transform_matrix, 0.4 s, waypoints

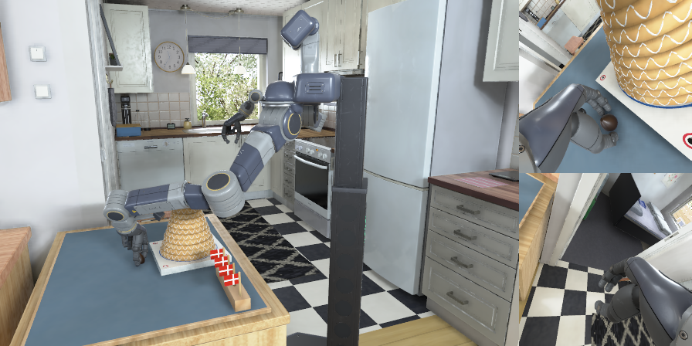R 457 -385 291, 1 0 -100, 98 20 1, 23, tips 15 28 124, 24 66 125, 6 65 125, -10 40 66, -22 39 60. L 493 363 27, 0 0 -100, -35 94 0, 38, tips 15 -20 124, 24 -73 125, 6 -73 125, -10 -40 66, -21 -39 60. Base. Camera -175 1310 547, 27 -94 -22, -96 -28 -1
right matrix: -0.204 0.979 0.006 0.457 0.979 0.204 0.000 -0.385 -0.001 0.006 -1.000 0.291; gripper: 0.023; thumb: 0.015 0.028 0.124; index: 0.024 0.066 0.125; middle: 0.006 0.065 0.125; ring: -0.010 0.040 0.066; little: -0.022 0.039 0.060
left matrix: -0.938 -0.346 0.003 0.493 -0.346 0.938 0.000 0.363 -0.002 -0.001 -1.000 0.027; gripper: 0.038; thumb: 0.015 -0.020 0.124; index: 0.024 -0.073 0.125; middle: 0.006 -0.073 0.125; ring: -0.010 -0.040 0.066; little: -0.021 -0.039 0.060
base: 0.000 0.000 0.000

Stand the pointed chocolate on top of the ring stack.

right matrix: -0.204 0.979 0.006 0.458 0.979 0.204 0.001 -0.385 -0.001 0.006 -1.000 0.291; middle: 0.006 0.066 0.125; ring: -0.010 0.040 0.065; little: -0.021 0.039 0.060
left gripper: 0.026; thumb: 0.015 -0.025 0.124; index: 0.024 -0.067 0.125; middle: 0.006 -0.065 0.125; little: -0.021 -0.039 0.059
